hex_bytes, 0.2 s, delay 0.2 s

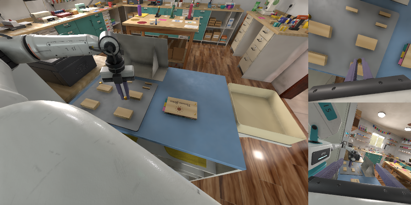R 386 21 92, -82 7 57, 55 -16 82, 128. L -151 393 372, -1 100 0, 99 1 12, 17. Base. Head 34 50. Camera 471, 0 76 65, 100 0 0

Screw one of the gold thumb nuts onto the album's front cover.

8008008008008008000006E0A2A7F380280265BED8800800800800800
